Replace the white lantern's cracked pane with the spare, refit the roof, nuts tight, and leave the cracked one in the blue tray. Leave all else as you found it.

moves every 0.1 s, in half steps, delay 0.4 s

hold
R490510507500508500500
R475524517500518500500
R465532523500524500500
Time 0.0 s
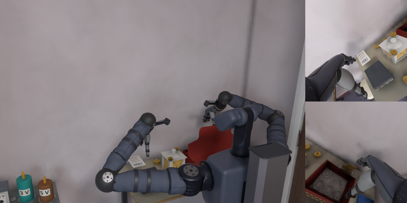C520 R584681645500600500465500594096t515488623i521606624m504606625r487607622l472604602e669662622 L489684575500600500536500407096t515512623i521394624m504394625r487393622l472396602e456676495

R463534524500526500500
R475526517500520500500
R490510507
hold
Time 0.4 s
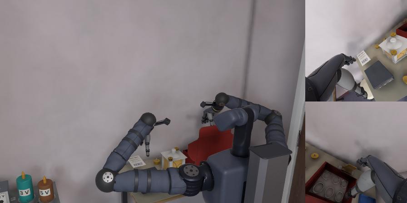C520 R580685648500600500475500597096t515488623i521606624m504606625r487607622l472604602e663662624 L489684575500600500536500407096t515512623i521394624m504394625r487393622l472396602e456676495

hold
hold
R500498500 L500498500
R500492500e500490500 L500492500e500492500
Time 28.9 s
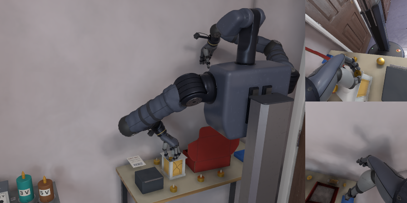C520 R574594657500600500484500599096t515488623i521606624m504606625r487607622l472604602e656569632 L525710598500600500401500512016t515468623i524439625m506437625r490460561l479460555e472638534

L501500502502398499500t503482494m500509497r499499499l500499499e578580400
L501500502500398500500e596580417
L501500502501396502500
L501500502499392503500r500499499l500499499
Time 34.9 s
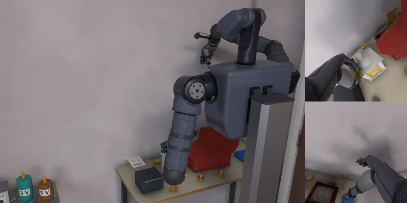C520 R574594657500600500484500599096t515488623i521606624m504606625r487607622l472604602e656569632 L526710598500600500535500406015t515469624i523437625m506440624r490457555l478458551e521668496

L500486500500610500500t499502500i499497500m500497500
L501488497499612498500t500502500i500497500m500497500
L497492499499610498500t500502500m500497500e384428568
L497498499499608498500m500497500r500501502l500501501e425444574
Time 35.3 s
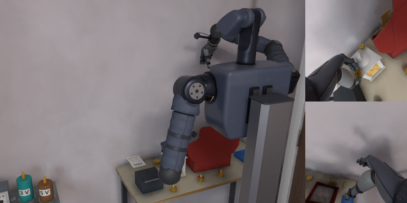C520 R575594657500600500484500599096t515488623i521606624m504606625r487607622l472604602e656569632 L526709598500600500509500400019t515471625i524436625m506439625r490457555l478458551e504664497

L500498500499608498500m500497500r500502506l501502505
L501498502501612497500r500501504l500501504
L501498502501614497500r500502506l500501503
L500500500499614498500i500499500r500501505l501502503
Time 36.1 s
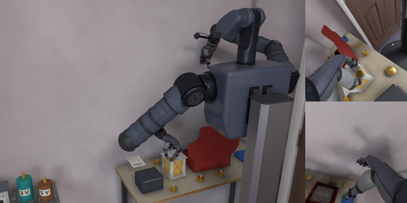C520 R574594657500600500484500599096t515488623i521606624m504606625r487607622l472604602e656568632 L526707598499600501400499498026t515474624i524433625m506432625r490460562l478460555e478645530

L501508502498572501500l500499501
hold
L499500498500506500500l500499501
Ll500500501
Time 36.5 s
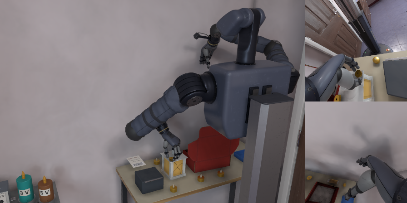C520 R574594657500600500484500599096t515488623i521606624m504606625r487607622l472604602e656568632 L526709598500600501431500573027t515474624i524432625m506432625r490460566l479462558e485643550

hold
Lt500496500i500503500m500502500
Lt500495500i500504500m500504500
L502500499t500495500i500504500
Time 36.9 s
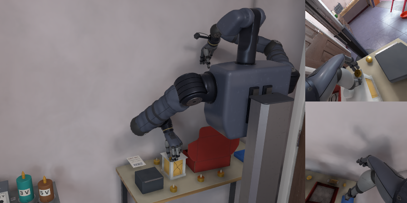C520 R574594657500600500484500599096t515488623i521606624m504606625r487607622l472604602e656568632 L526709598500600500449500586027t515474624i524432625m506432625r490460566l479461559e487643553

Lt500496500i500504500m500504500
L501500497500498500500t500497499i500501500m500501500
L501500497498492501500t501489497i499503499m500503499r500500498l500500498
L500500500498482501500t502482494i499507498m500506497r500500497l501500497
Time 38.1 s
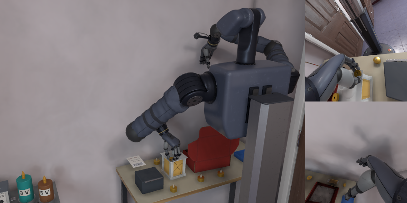C520 R574594657500600500484500599096t515488623i521606624m504606625r487607622l472604602e656569632 L526710598500600500406500534016t514469624i524438625m506437625r490460561l479460555e480647535

L501500502502396499500e530528415
L499500503502396499500m500509496r499499499l500499499e566550415
L499502503501394502500
L501500504499390503500e632570438
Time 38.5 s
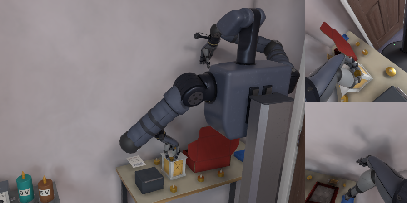C520 R574594657500600500484500599096t515488623i521606624m504606625r487607622l472604602e656569632 L526710598500600499411499454016t515468624i523437625m506436625r491460558l479460553e478648515

L499500503501388502500r500499499l500499499
L499502503501388502500
L498502501499420503500
L498500501498466501500
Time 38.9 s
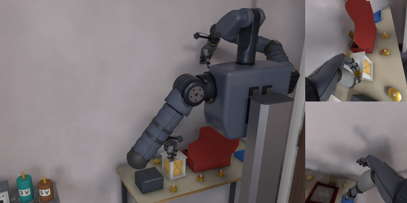C520 R574594657500600500484500599096t515488623i521606624m504606625r487607622l472604602e656569632 L526710598500600500469500405016t515469624i523438625m506437625r490459557l478459552e497660498

Lt501481494m500508497r500499499
L497500502498500501500t501486496i500505499m500506498
Lt501484495i499506499m500507498
Lt502481494i499507498m499508497
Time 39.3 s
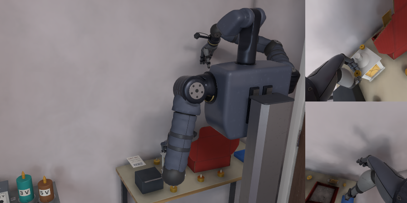C520 R575594657500600500484500599096t515488623i521606624m504606625r487607622l472604602e656568632 L526709598500600501534500406016t515469624i523438625m506437625r490458556l478458551e524668495

Lt502483495
L501502502500504500500t501493498i500503499m500503499
L501500502500510500500t500501500i500499500m501499500
L501496502500544500500t500502500i500497500m501498500
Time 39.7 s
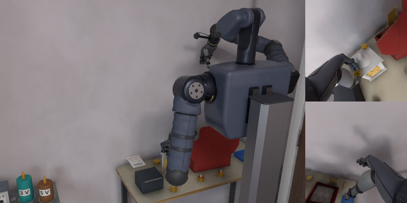C520 R574594657500600500484500599096t515488623i521606624m504606625r487607622l472604602e656569632 L526709598500600500535500406017t515469624i524438625m506437625r490457556l478458551e524668495

L503490501500584500500t500502500i500496500m500496500
L500486500499608498500t500503500i500496500m500496500
L498488497499612498500m500498500
L496492498499612498500t500502500r500501502l500501501e367426564
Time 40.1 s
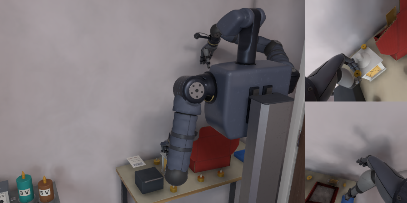C520 R574594657500600500484500599096t515488623i521606624m504606625r487607622l472604602e656569632 L526709598500600500528500404019t514471625i524437625m506436625r490457556l478458551e517667495

L497498499498612497500i500499500r500501504l500501503e410440577
L500498500498612497500r500502507l500501504
L500498500499612498500t501500500l501502506
L500498500501614497500r500500502
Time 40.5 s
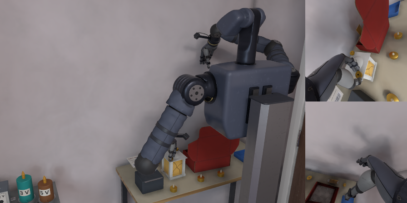C520 R574594657500600500484500599096t515488623i521606624m504606625r487607622l472604602e656569632 L526707598498600500453499412026t514474625i524433625m507432625r490457556l478458551e485654505

L502498499498614497500r500500502l500500502
L503502501498614497500r500500502l500500502
L501506502499614498500
L503508501498614501500r500500502
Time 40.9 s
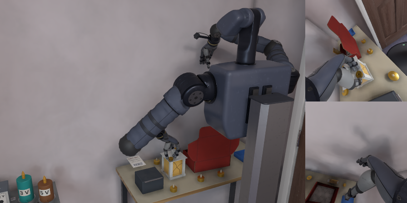C520 R574594657500600500484500599096t515488623i521606624m504606625r487607622l472604602e656569632 L525707598498600500403498475027t515475625i524433625m507432625r490459562l478460556e478647524

L503512501498610501500
L503508501497576499500
L500502500497532499500
hold
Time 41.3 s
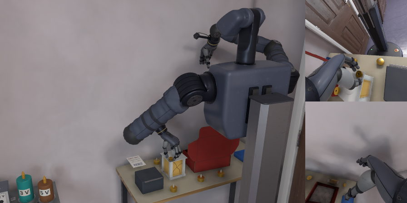C520 R574594657500600500484500599096t515488623i521606624m504606625r487607622l472604602e656569632 L525708598500600501417499555027t515475625i524432625m507432625r490459564l478460559e483645545

hold
L499500498t500496499i500501500m500502500
L497500499t500494499i500504500m500505500
Lt500495500
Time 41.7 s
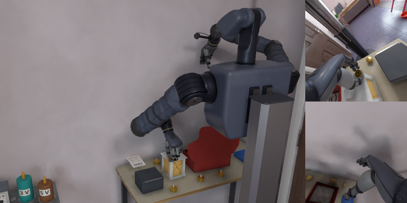C520 R574594657500600500484500599096t515488623i521606624m504606625r487607622l472604602e656569632 L526709598500600500449500586027t515475625i524432625m507432625r490459566l478460559e487644552

L500500500500498500500t500497500i500504500m500505500
L500500500500492500500t500501500i500502500m500501500
L499500498500480500500t500494498i499502499m499504498
L500500500501444502500t501486496i499505499m499507497r500500497l501500498
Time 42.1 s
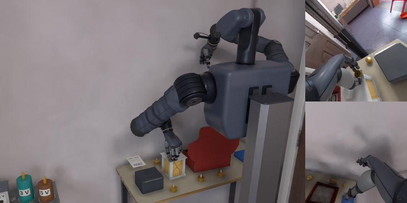C520 R574594657500600500484500599096t515488623i521606624m504606625r487607622l472604602e656569632 L525709598500600500449500586021t515471624i524435625m507435625r490459566l478460559e487643552

L500500500501410502500t502480494i499507498m499509496
L500500500502394499500t502488497i499505499m500505498r500500497l501500497
L501500497502390499500t502487496i499506498m500507498r500500497
L501500497502388499500t501485495i499508497m500508497l500500498
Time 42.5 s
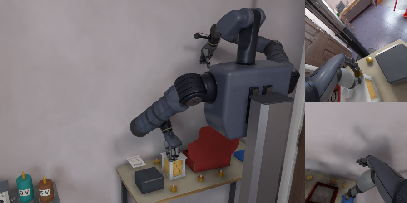C520 R574594657500600500484500599096t515488623i521606624m504606625r487607622l472604602e656569632 L525709598500600500439500579018t515470624i523437625m506437625r490459565l478460559e485645548

L500500500500390500500t502483494r500500497l500500498
L500500500500390500500t502482494i498508497m500509496l500499498
L500500500501390502500r500499497l500499498
L502500499503392501500l500499498
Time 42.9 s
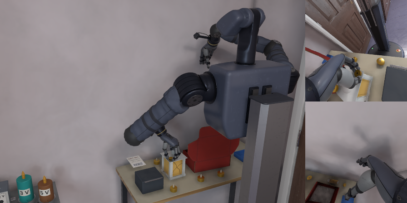C520 R574594657500600500484500599096t515488623i521606624m504606625r487607622l472604602e656569632 L525709598499600500401499512016t515469624i524437625m506437625r490460561l479460556e479648528

L503500501502394499500e556540422
L504500502502394499500r499499498l500499498
L503500501500392500500
L501500502501388502500
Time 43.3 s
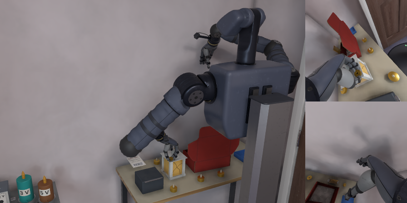C520 R574594657500600500484500599096t515488623i521606624m504606625r487607622l472604602e656569632 L525709598499600499424499435016t515468624i524437625m506438625r490459558l479459553e480650509

L501500502499392503500
L501500502498428501500
L501502502498472501500
hold
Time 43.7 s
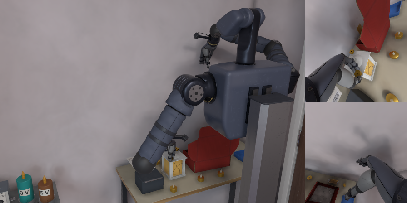C520 R574594657500600500484500599096t515488623i521606624m504606625r487607622l472604602e656569632 L525709598501600500493500400016t515468624i523437625m506438625r490458556l478458551e505664496

Lt501484495i499508498m500507497r500499500
Lt501483494m500508497
L501498502t500484495m500507498
L501494502t500485496i499507498
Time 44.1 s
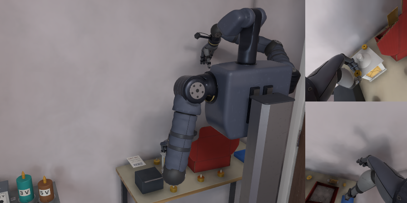C520 R575594657500600500484500599096t515488623i521606624m504606625r487607622l472604602e656568632 L525709598500600501535500406016t515468624i523437625m506438625r490458556l478458551e521668495

L501488502t500488497i499506499m500506498
L500486500t500491498i499504499m500505498
L500486500m500504498
L502488499t500491497
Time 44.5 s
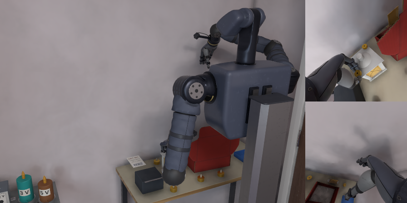C520 R574594657500600500484500599096t515488623i521606624m504606625r487607622l472604602e656569632 L525709598500600500535500406016t515468624i524437625m506438625r490457556l478458551e521668496

L502492499
hold
hold
hold
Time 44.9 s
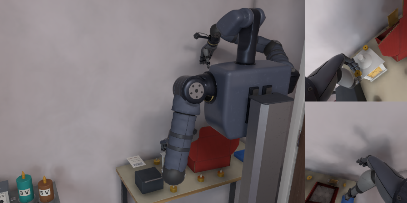C520 R574594657500600500484500599096t515488623i521606624m504606625r487607622l472604602e656569632 L525706598500600500535500406017t515469624i524437625m506437625r490457556l478458551e521668496

L502476499
L504458492500494500500
L513480462500476500500
L524520431498458501500e550492442
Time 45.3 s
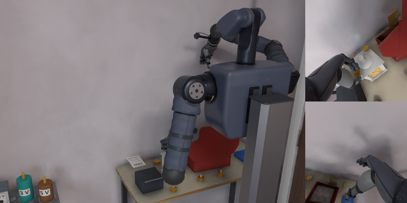C520 R574594657500600500484500599096t515488623i521606624m504606625r487607622l472604602e656569632 L525706598500600500535500406017t515469624i524437625m506437625r490457556l478458551e521668496

L529552413498450501500e531484431
L530570415500448500500t501490497i499505498m500506498e534482436
L543578445500442500500t501488497i499506498e553496479
L563576482500436500500e557512532
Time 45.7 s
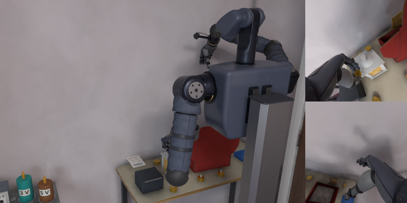C520 R574594657500600500484500599096t515488623i521606624m504606625r487607622l472604602e656569632 L528703591500600500550500413017t515469624i524437625m506437625r490457556l478458551e527667490

L568572515500446500500e537522569
L558570529500460500500m500507497e513522580
L531564521500478500500e484516566
L509558506500492500500e475508538
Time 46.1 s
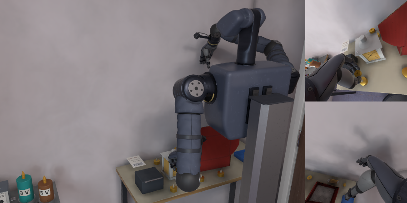C520 R574594657500600500484500599096t515488623i521606624m504606625r487607622l472604602e656569632 L537718578500600500582500442016t515469624i524437625m506437625r490457556l478458551e536667485

L496556498e486504519
L498550497e498502511
L502528499
hold
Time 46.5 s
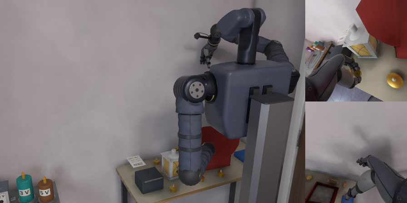C520 R574594658500600500484500599096t515488623i521606624m504606625r487607622l472604602e656569632 L545733582499600500591501459016t515469624i524437625m506437625r490457556l478458551e535670499

L501500502
hold
hold
Lt502487496m500506498
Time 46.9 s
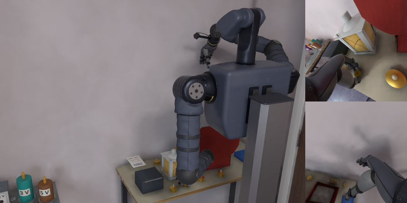C520 R574594657500600500484500599096t515488623i521606624m504606625r487607622l472604602e656568632 L545739582500600500591500459016t515469624i524437625m506437625r490457556l478458551e535670500

hold
L497500499
Lt501492498i499504499m500504499
hold
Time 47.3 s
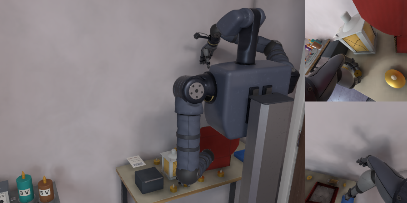C520 R574594657500600500484500599096t515488623i521606624m504606625r487607622l472604602e656569632 L545739582500600500591500459016t515469624i524437625m506437625r490457556l478458551e535670500

hold
Lt500496499i499502499m500502499
Lt500499500i500501500m500500499
Lt500501500i500499500m500498500
L500496500t500502500i500497500m500497500
L500470500t500504500i500496500m500496500
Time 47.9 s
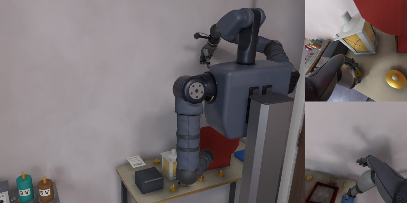C520 R574594657500600500484500599096t515488623i521606624m504606625r487607622l472604602e656569632 L544739582500600500591500459017t515469624i524437625m506437625r490457556l478458551e535670500

L500438500500502500500t500508500i500492500m500492500r500501502l500501501
L499418503500518500500t500511500i500490500m500490500r500503503l501503503
L499410506498540501500r500502506l501502505e449494481
L496416512498566501500l500501503e412490487
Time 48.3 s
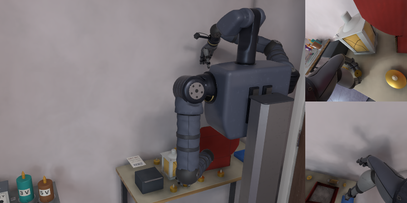C520 R574594657500600500484500599096t515488623i521606624m504606625r487607622l472604602e656569632 L544738582500600500591500459022t515471624i524435625m506434625r490457556l478458551e535670499

L492428517500588500500r500500503l500500502e380480493
L489438519499598498500r500500502l500500502e362468506
L486444522499602498500r500500502e353454521
L484452523499602498500r500500502l501500502e351438537
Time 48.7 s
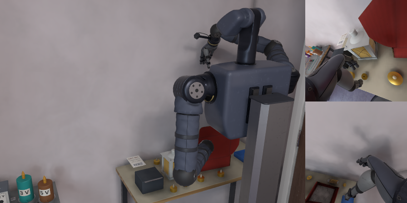C520 R574594657500600500484500599096t515488623i521606624m504606625r487607622l472604602e656569632 L545720583500600500581500441042t515482624i524424625m506424625r490460561l479461555e524669496

L481456525499602498500r500500502l501500502e356422551
L477460527501600497500r500500502e370410561
L474464529501596497500l500500501
L472470531499592498500l500500501
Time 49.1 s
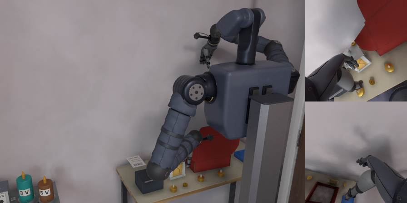C520 R574594657500600500484500599096t515488623i521606624m504606625r487607622l472604602e656569632 L542708587499600500521500402044t515483624i524424625m506424625r490460564l478461557e494659500

L473474532499586498500
L477478537499584498500
L480484542498584497500
L484486549498584497500
